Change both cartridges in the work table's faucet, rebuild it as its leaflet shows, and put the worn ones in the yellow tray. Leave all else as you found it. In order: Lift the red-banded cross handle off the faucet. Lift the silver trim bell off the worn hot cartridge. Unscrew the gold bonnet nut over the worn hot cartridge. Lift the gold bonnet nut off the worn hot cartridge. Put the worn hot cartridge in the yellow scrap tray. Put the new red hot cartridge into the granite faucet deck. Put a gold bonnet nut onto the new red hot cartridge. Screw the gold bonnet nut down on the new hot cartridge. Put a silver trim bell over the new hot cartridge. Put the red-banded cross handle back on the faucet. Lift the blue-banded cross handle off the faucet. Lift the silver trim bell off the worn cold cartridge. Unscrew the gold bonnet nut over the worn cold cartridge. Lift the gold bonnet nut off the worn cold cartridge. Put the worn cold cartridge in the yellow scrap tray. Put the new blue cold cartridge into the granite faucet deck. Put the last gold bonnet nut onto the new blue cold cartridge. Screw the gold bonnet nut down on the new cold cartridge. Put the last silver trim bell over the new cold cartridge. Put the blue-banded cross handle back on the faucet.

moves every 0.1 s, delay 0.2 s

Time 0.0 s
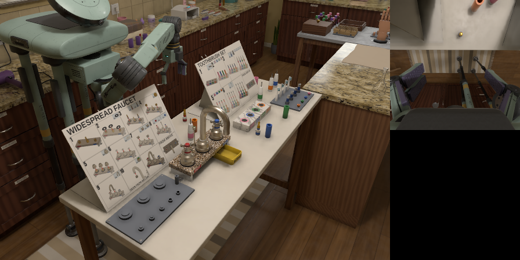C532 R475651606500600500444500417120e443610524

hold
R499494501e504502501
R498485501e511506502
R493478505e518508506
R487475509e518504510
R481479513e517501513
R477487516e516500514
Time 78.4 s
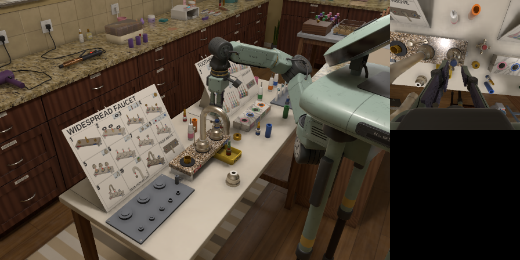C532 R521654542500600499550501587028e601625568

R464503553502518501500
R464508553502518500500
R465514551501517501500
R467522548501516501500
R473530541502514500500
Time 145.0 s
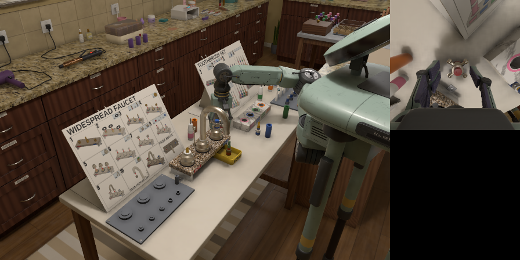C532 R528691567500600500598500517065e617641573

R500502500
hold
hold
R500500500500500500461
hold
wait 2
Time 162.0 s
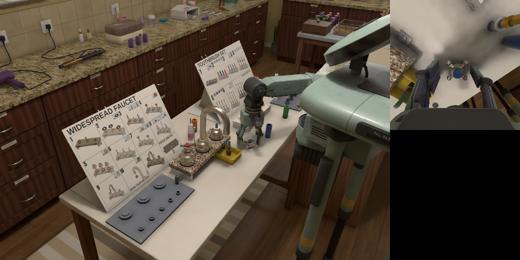C532 R556691538500600500598500518068e641642565

R492454501
R484449501
R475455500e471468498
R464465500
R454477501
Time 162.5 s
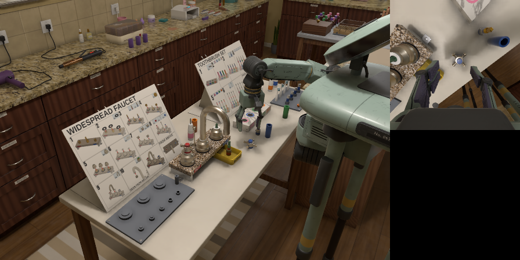C532 R551666538500600500598500518068e632628564

R449488501
R450498501
R460508501e461504507
R473517501e472517512
R486525501e487518510
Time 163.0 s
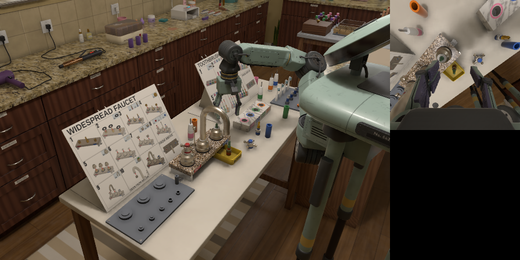C532 R527658538501600500598499518068e607621566

R495532500
R499534500
R500532500
R500529500
R500521500
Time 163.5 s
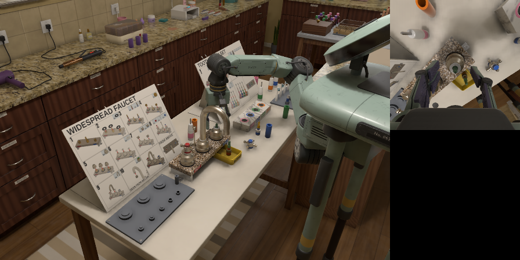C532 R521671539501600500598499518068e604628570

R500512500
R500505500
hold
R500500500
hold
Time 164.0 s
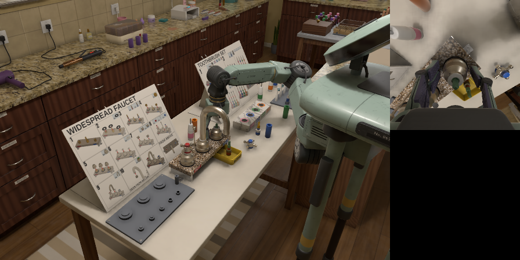C532 R521681539500600500598500518068e605632572

R500500500500500500474
hold
hold
hold
hold
hold
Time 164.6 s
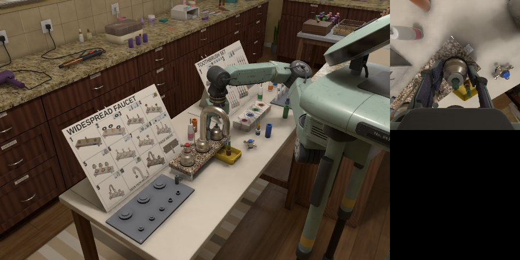C532 R521681539500600500598500518052e605632572

hold
hold
R500497500
R500489500
R500479500
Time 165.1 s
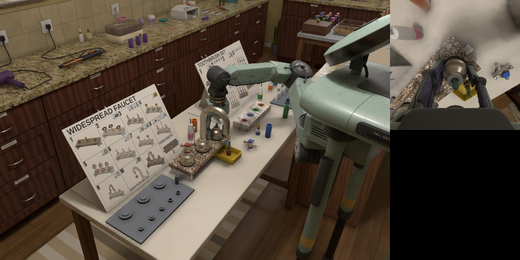C532 R521681539500600500598500518051e605632571

R500471500
R501468501
R501470503500501500500
R502475508
R505482516500502500500
